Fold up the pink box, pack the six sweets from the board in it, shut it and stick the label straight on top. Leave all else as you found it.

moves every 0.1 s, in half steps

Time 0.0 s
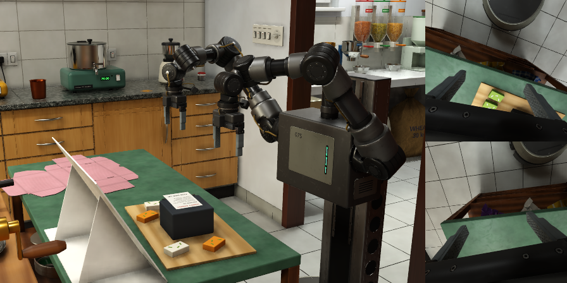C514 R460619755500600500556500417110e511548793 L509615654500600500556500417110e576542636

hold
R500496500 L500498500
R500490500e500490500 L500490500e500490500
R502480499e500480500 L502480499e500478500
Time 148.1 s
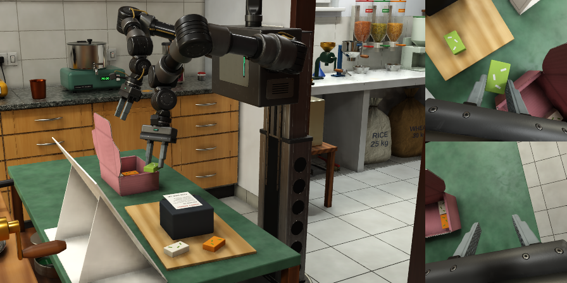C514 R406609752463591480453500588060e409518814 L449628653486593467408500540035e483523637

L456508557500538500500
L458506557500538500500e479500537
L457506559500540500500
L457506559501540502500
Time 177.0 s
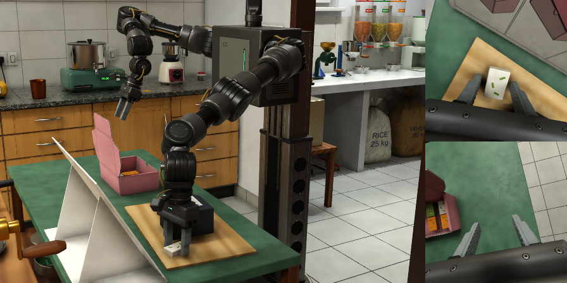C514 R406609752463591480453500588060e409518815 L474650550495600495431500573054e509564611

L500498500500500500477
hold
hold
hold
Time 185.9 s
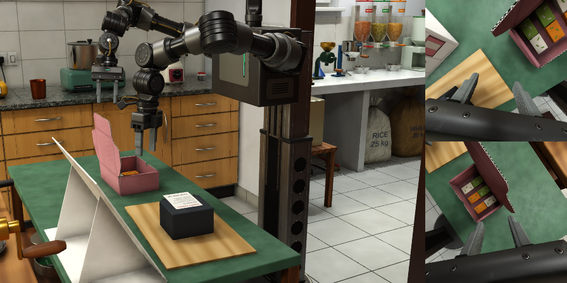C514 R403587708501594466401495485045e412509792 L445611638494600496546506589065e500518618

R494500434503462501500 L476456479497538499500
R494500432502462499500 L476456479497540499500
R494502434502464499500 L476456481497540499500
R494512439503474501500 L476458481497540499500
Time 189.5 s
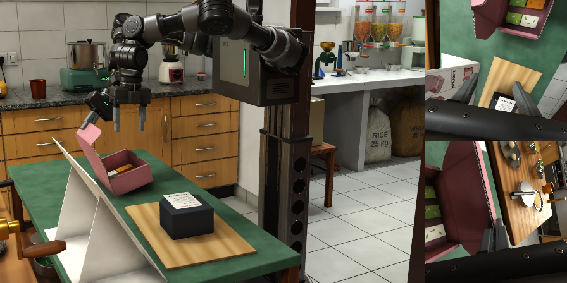C514 R388604680454565440439427468002e411526775 L434592629494600496588507548065e498506625

R497546499494498513518e492550501
R513528506506498492500e496518506
R526502514517498471532
R539468522521500463500
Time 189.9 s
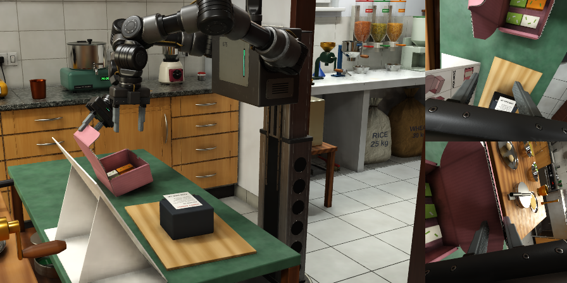C514 R389608680452563439442425468036e410529776 L434593629494600496588507548065e498506625

R550450527520502466500
R550446527514500474500
R544446523512500479500
R537450521509500484500
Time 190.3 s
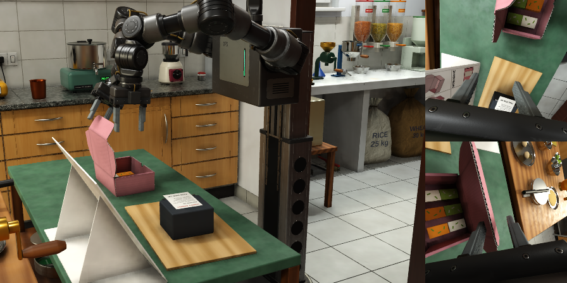C514 R398598685465577446429441462040e412517778 L434592629494600496588507548065e498506625

R531452523510500486525 L495502504
R502470535519502483500 L484506516
R466486550530506481500 L469512532
R444496559535508479500 L457516542
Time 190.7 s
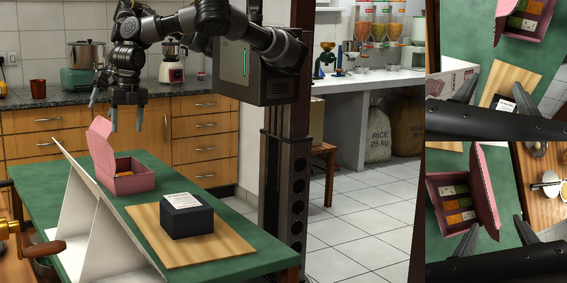C514 R399591692473586457422454457065e414509780 L431594632494600496588507548065e495507628

R441504561535506479500 L456518543
R450524551535506479500 L459522542
R464546538536506481500 L466530535
R483566523536508481500 L478542522
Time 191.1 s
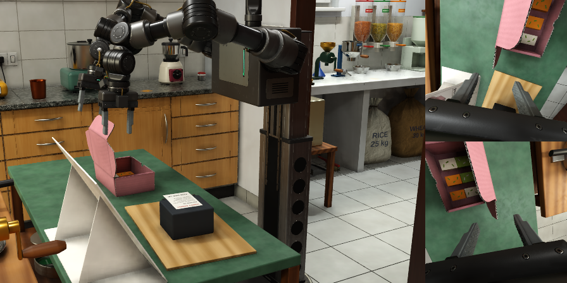C514 R389595703486597481415478452065e415510773 L423598641494600496588507547065e487511636

R493570511532506483500 L490550508
R499550503521504488500 L496534501
R500518500509502497500 L498512501
hold
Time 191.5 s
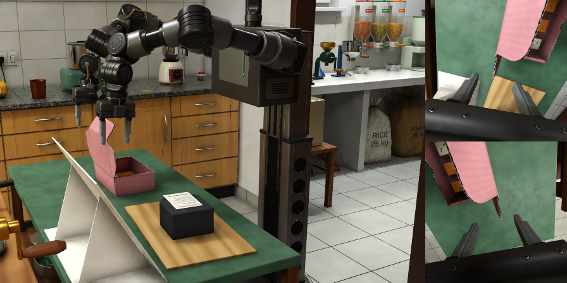C514 R387605704494600497412494453065e418516760 L421605641494600497588507548065e485516637

hold
R503500501
hold
hold
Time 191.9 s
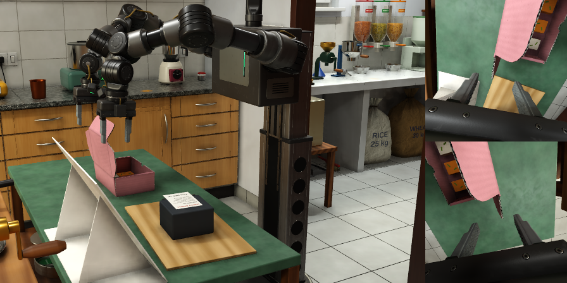C514 R388605705494600497412493453065e419516760 L421605642494600496588507547065e485516637

L499502498
hold
L500500500
hold
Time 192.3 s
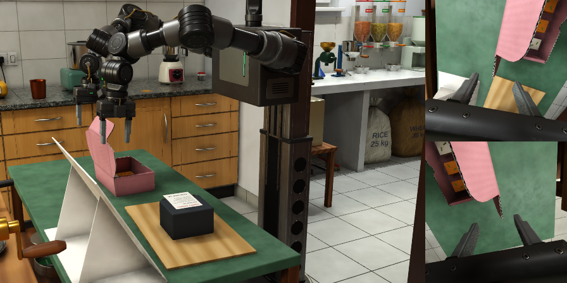C514 R388605704494600497412493453065e419516760 L421605642494600496588507548065e484516637

hold
hold
R492498494500498500500
R484502491500496500485 L500504500500500500485
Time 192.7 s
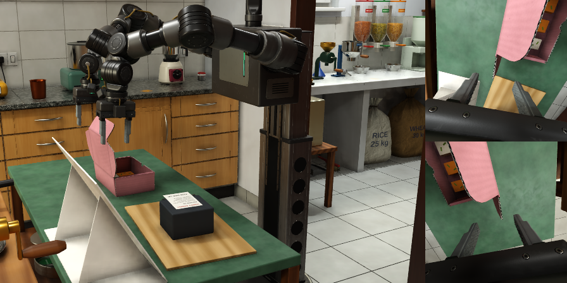C514 R387605704494600497412493452065e419517760 L421605642494600496588507548065e484516637

R486524490 L494526496500498500500
R492548494500500500467 L490548491500498500465
R495552498 L491550493500498500500
R496538501500500500476 L495534498500498500470
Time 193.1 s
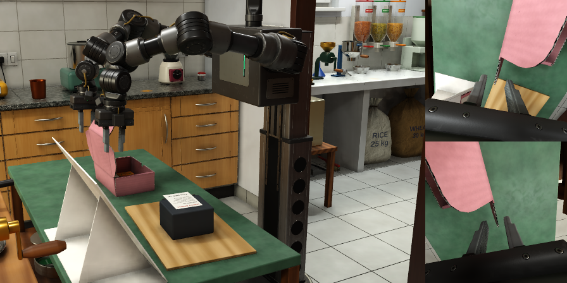C514 R385612703494600497413493451030e419522757 L420613640494600496587507549030e483522637

R503518503 L501516504
R511504507498500501485 L511504507500500500484
R518496511 L518498511
R521498512501502502500 L521500512500498500500
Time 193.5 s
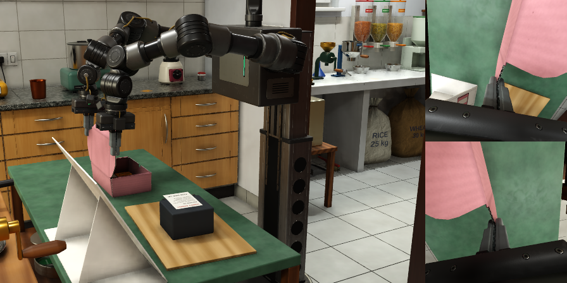C514 R387615704494600496413493451002e418523759 L421615642494600496587507549002e483523636

R521500512498516501500 L521502512501484502500
R518500509496530501500 L518502511501470504500
R517500507496538501500 L517500511501464504500
R517500507496538499500 L517502511501462504500
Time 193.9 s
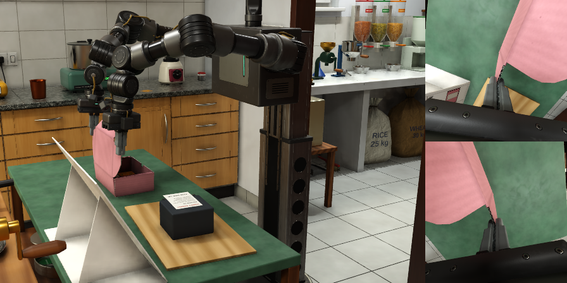C514 R391615706492600496406491467002e416523763 L425615644492600495577509563002e486522632

R519502506496538499500 L515502512501462504500
R518502504496540499500 L513502513502460506500
R518502502496540499500 L511502513502460506500
R518502502494540500500e496500508 L511502513504460505500
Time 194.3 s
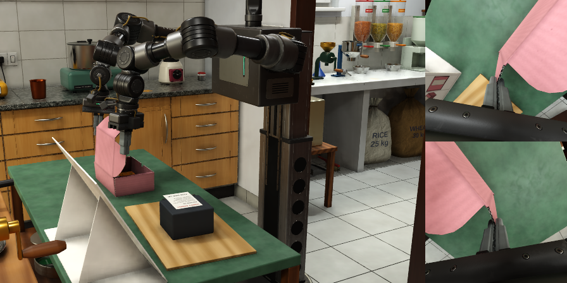C514 R394615706490599495401490495002e414524766 L428615646491599494556510582002e487524630

R518502502494538500500e496500508 L509502514504462505500
R517502500494538500500e496508506 L509502514502462506500
R516502499494540500500 L507502514502460506500
R516502499494540500500 L508504516504460505500
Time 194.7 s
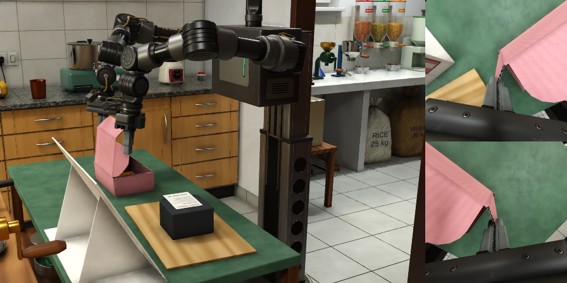C514 R398616706488599493403490523002e413525768 L429616649489599493531510594002e488526628

R518502498494538500500 L505504515504462505500
R518502496494538500500 L505504515504462505500
R517502494493538498500 L503502516504460505500
R514502493493538498500 L503502516504460505500
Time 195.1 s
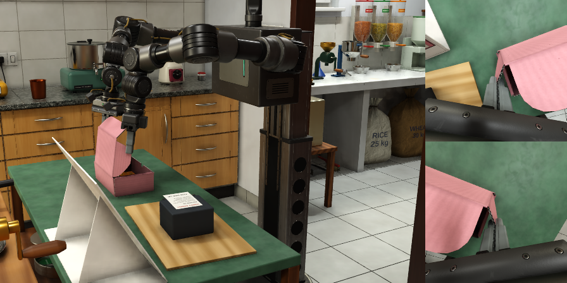C514 R401616706486599492413492548002e413527768 L430616653487599492504508600002e488528628

R514502493493538498500 L501504516504462507500e496488508
R514502493494540500500 L501504516504462507500e495484510
R514502491491540499500 L501502516503462508500
R514502491491538499500 L499502515504462507500
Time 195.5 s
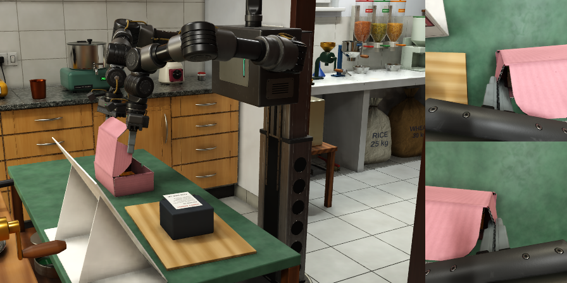C514 R404617704484598491429495571002e413529767 L431617656485598491477505597002e487527629

R511502490493538498500 L496502514504460507500
R511502490493538498500e505496490 L496502514504460507500
R511502488491540499500e507486489 L496502514504460507500
R509500490491536499500e505492490 L496502512504464507500
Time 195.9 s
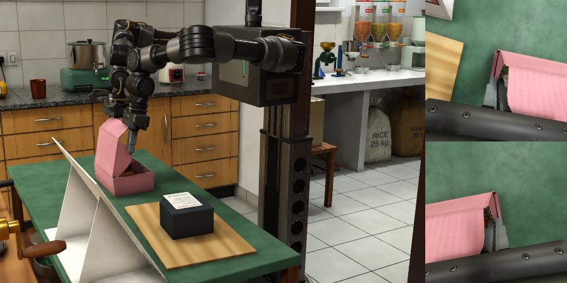C514 R406617702483598490451500587002e413529765 L430618659483598490451500587002e486529630

R506500494496524499500 L496500508502476506500
hold
hold
hold
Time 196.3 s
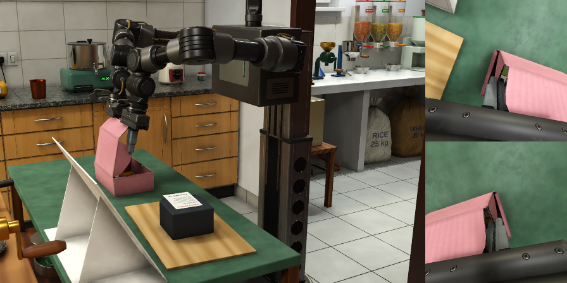C514 R407617701482598489459503591002e413529765 L429618660482598490443497582002e486530630

hold
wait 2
L501498502
L503498503
hold
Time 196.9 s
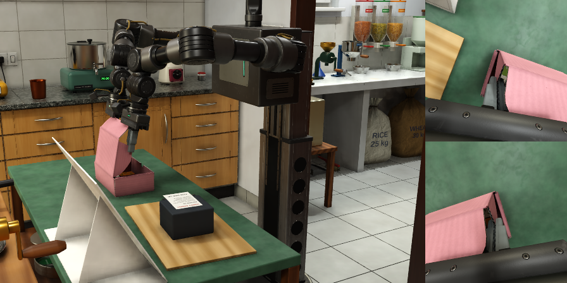C514 R407617701482598489459503591002e413529765 L430618660482598490443498582002e486529631

hold
hold
R503502501492506503514 L504506505494498508500
R507506502484506503507 L509510507491498516500
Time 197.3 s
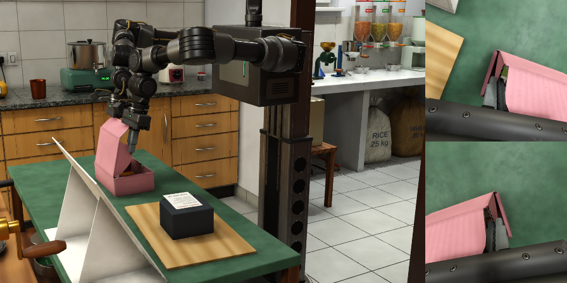C514 R408618701481597486460505591002e413529766 L430618661479597489442497582002e486530630

R509506501480506505500 L509508507492500513500
R509504501478506503505 L506506504495502510500
R509506501479502505500 L506510506494500513500
R510508503479498505500 L511514507489500518500
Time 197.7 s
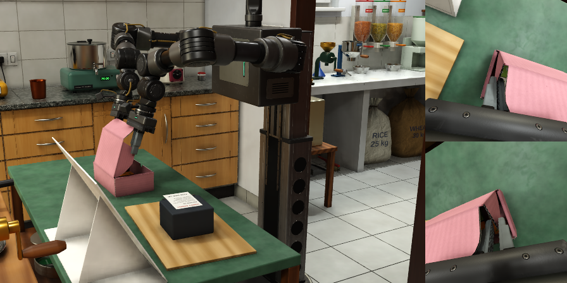C514 R409619701476593472461517591011e410533774 L432620662470594483442497582002e486531630

R510508503479496507500 L508510506493500515500
R510508503479494507503 L503506503496500508500
R511514502474492511500 L506510504493500511500
R514520504467490516500 L509516507490502520500e491502511
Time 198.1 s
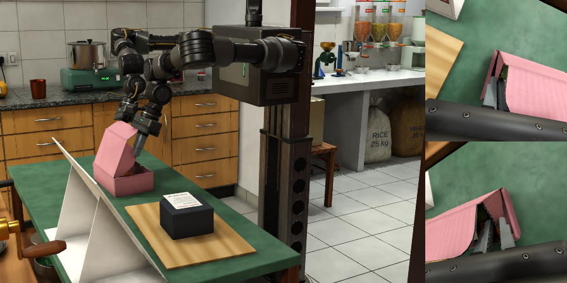C514 R411621702472585456455529585014e407538783 L433622662462590477443496582002e485532630

R515522506463488517500 L511520509488502525500
R513520508466488518504 L511522509488500525500
R511518507472490516500 L513526508486500526500e469520540
R508514504479492513500 L511524507486500526500e464510555
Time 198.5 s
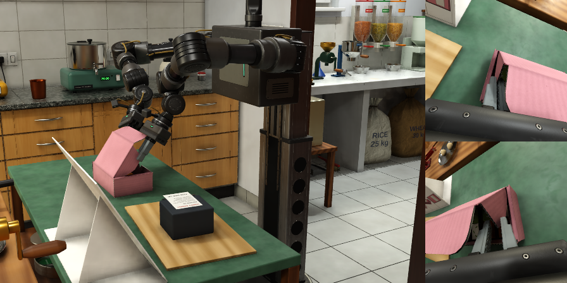C514 R414625703466570437445540574018e406553799 L436626664446578468444494582002e481535636

R507512502483492512500 L508516506491502518500e473504543
R509514501484492514500 L505508502496502508500
R511520501479492518500e521578554 L507514502493500511500e481512538
R510524503476490523505e530592555 L507522502488500521500e462522579
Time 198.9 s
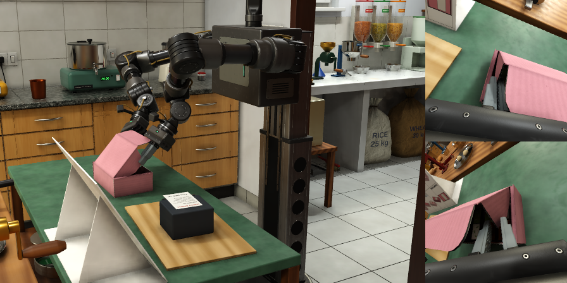C514 R416629703463558427437542565018e408565809 L437629664438570464445493583002e476536644

R503528509483486529500e531584546 L510530503481506524500e452532614
R502524518492482532500e525558536 L508526504479510518500e456528629
R509502533503482527500e510514537 L505516502484508510500e473518594
R516478545509488514509
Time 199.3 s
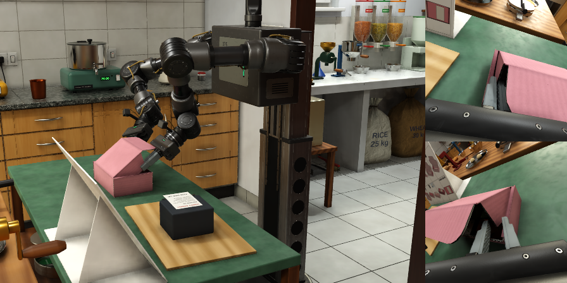C514 R417631709462549422423530557030e413576817 L438633665429557460449497586002e468542667

R514466542510504499500
R510468528509520484500
R505470520507530478500 L502500499
R504470518507530477500
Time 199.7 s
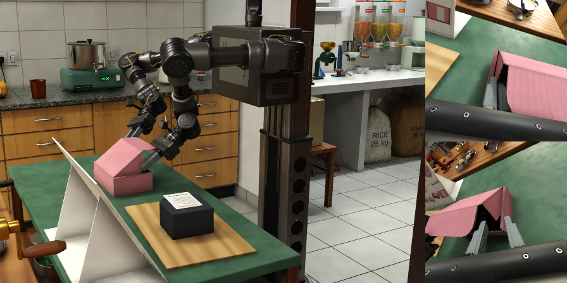C514 R419625715457557430435534568032e410567819 L438633664429557460449498586002e468542668

R504474518507528478500e473414440
R503476516507526483500
R501478515505524484500
R500476517507524483500
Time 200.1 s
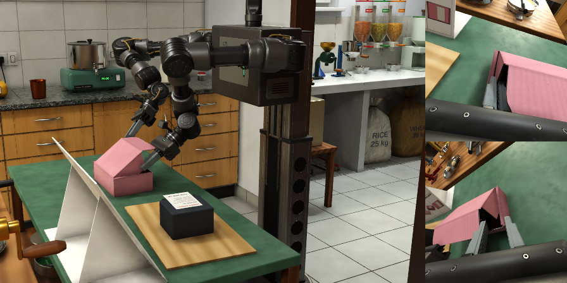C514 R420620718454565439453540579032e406550805 L438633664429557459449498586002e468542668

R498476520509526482500
R498472518509530482500
R499468511510534480500
R501466502509536478500
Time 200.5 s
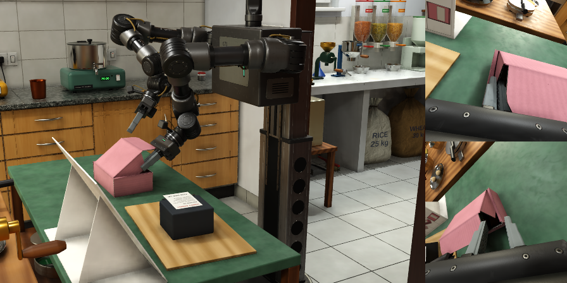C514 R421614721453574452475541588032e409526782 L438633664429557459449498586002e468542668

R502474487509536478500
R502484474509536478500
R503490467509534478500
R505494465509534476500
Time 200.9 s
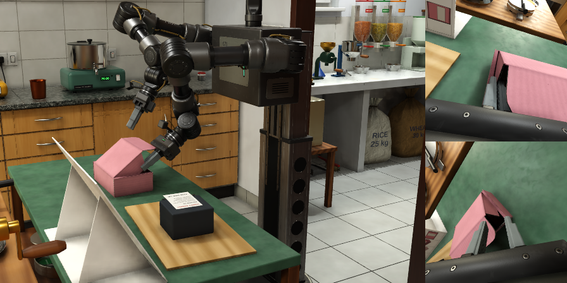C514 R421611716456584468504538593032e415514770 L438633664429557459449498586002e468542668

R507496464509534476500
R507496464507534477500
R508496463507532477500
R507496464507532477500
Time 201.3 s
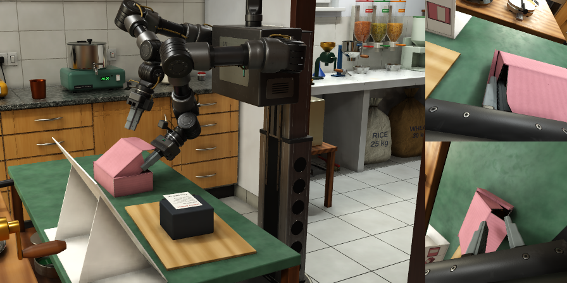C514 R423610708465592482532530590032e418512764 L438633664429557459449498586002e468542668

R508496463507532477500e517498469
R509496465507532477500
R508496463507534477500e520498466
R508496463507534478500e519500468
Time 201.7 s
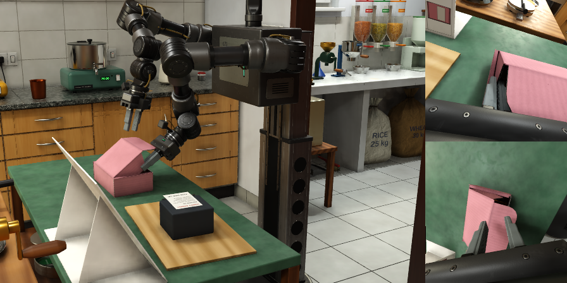C514 R424610701478597493556518581032e422512757 L438633664429557459449498586002e468542668

R508496461507532478500
R510498461505532477500
R508504463505534477500
R508512468507532477500
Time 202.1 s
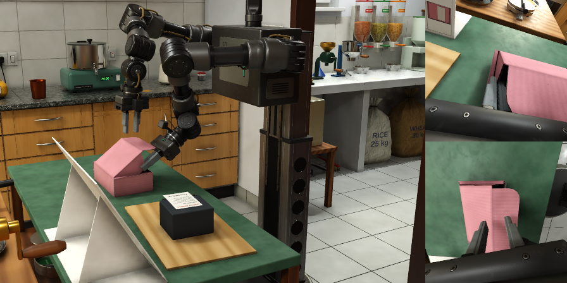C514 R426610693494600501576504565032e425516750 L438633664429557459449498586002e468542668

R509520476507532477500
R507526483505530479500
R506528492504522486500
R503526497503514490500
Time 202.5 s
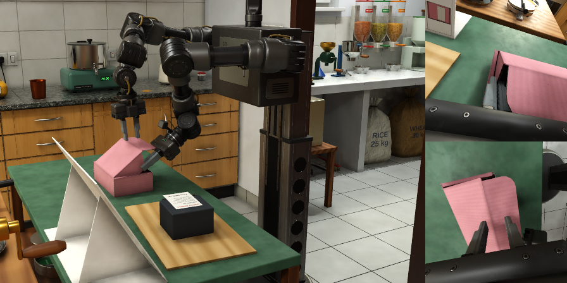C514 R427615690508600505586491550032e426523745 L438633664429557459449498586002e468542668

R502524499
R500518500
R500510500
hold
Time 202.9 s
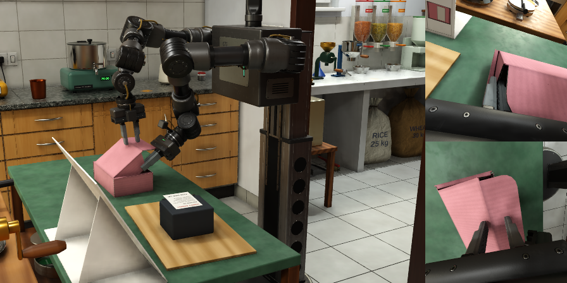C514 R427618690509599505587490549032e426527744 L438633664429557459449498586002e468542668

hold
hold
L501500497500514500514
L506498498500526500512
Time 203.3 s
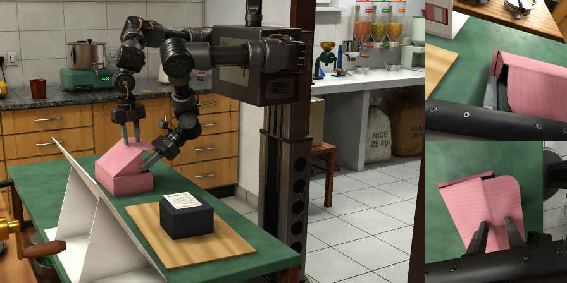C514 R427618690509599505587490549032e426527744 L438633664427557463454498589004e468541666

L527482504506532504500
L546468510513532506500e526474421
L539472510510522505500e538496400
L516486505505508502500e546526395
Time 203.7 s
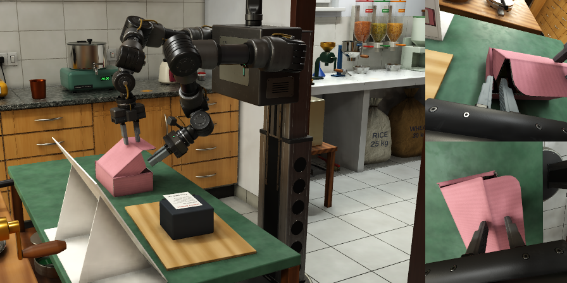C514 R427618690509599505587490549032e426526744 L445628666420557480471492595014e473538651

Le546544406
L500502500e547546416
Le547536427
Le546532436
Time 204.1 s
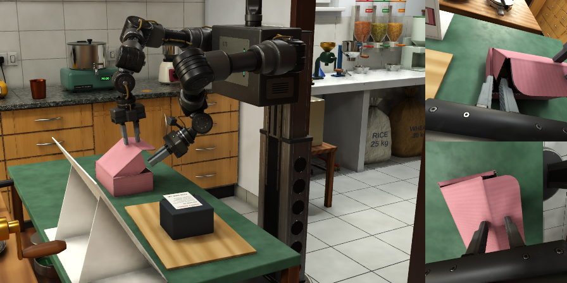C514 R427618690509599505587490549032e426527744 L445629665420557480470492595014e483547633

Le542524443
Le539516453
Le532510459
Le529506469
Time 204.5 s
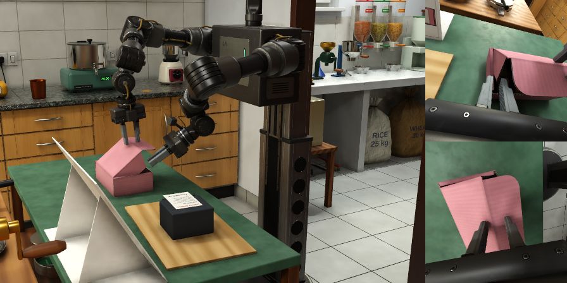C514 R427618690509599505587490549032e426526744 L445629665420557480470492595014e491551623

Le525502474
Le522496478
Le521496480
R500500500500500500528 Le519496481
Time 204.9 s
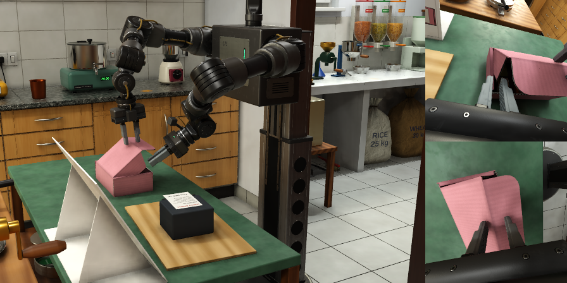C514 R427618690509599505587490549032e426526744 L445629665420557480470492595014e496552618

R503504501496500508500 L516494478506502492500e545488459
R506506504491500516500 L535490441514500478500e577466435
R511508507488500521500 L519490421519498468500e582452436
R512506504486500522500 L482492424520498466500
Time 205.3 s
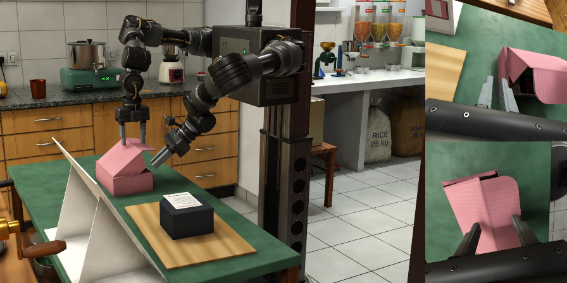C514 R429619691498600499587502549060e424526747 L448628654430570486468488594014e509547607

R511510507486500522500 L445498432521498463500
R506510506486502522500 L420500445521496463500
R506508504491500516500 L413500456519496464500
L412500460520498466500
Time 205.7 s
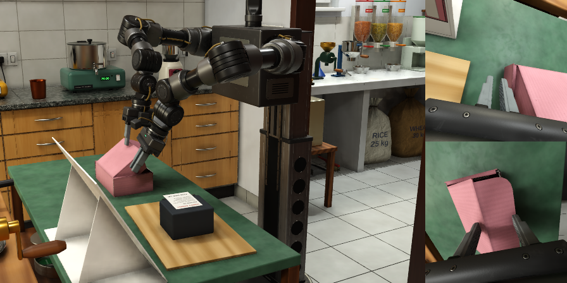C514 R430621692485598491586517548060e423526749 L432628643451587495462483591014e508538608

L413500475520498466500
L410504497522498465540e410494576
L414506532522496465540
L421508559520496466540
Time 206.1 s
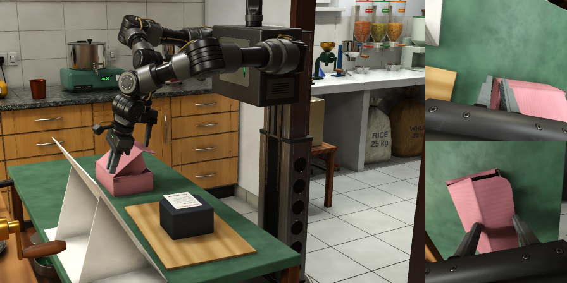C514 R431621691485598491586517548060e423526749 L416629643470595507457480588016e491537622

L431512570517496469540
L442516564512496475539
R497502499499500503500 L454524556511498482500e429544643
R494508494495500510500 L473548543e461556600
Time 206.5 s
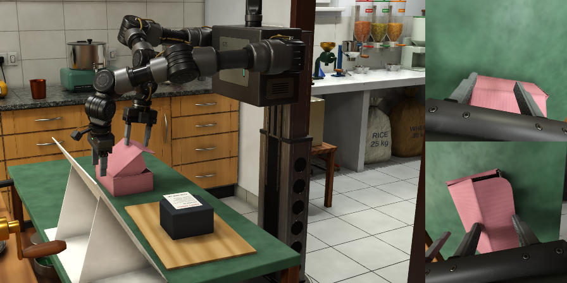C514 R430621691484598491586519548060e423526749 L403633658490598518452479585070e473545652

R489514491489498518500e506500492 L495568527e489556542
R486520490488498521500 L517570518
R483522489490500520500 L523548511
R481524488494500513500 L515522506
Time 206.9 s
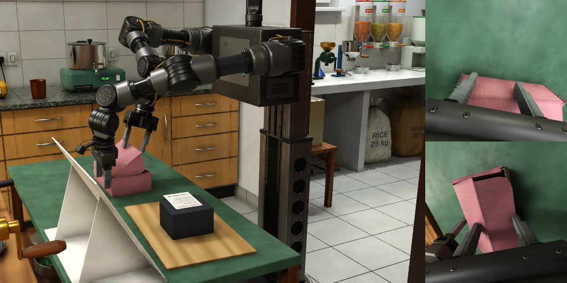C514 R427625690471594484582533547060e424527747 L406645661490598518452479585070e472553655

R476522487
R475518488498500501500
R477516489 L501502502
R487520492
